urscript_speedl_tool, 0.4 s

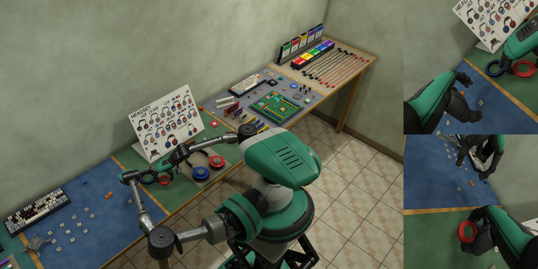R -195 1361 1076, 0 100 1, -100 0 0, 52, tips 15 13 125, 24 79 125, 6 79 125, -10 40 59, -21 39 54. L -330 1292 982, 1 100 1, 45 0 -89, 69, tips 15 -5 124, 23 -89 125, 7 -89 125, -10 -40 66, -22 -39 59. Base. Camera 1426, 0 70 72, 100 0 0

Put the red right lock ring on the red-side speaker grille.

speedl(in_tool([-0.114, -0.199, -0.017, 0.00, -0.01, -0.55]), a=5) # right
rq_move(157) # right
set_thumb([0.000, 0.000, 0.000]) # right
set_index([0.000, 0.000, 0.000]) # right
set_middle([0.000, 0.000, 0.000]) # right
set_ring([0.000, 0.002, -0.004]) # right
set_little([-0.003, 0.004, -0.007]) # right
speedl(in_tool([0.000, 0.000, 0.000, 0.00, 0.00, 0.00]), a=5) # left
rq_move(71) # left
set_thumb([0.000, 0.000, 0.000]) # left
set_index([0.000, 0.000, 0.000]) # left
set_middle([0.000, 0.000, 0.000]) # left
set_ring([0.000, 0.000, 0.000]) # left
set_little([0.000, 0.000, 0.000]) # left
set_base([0.000, 0.000, 0.000])
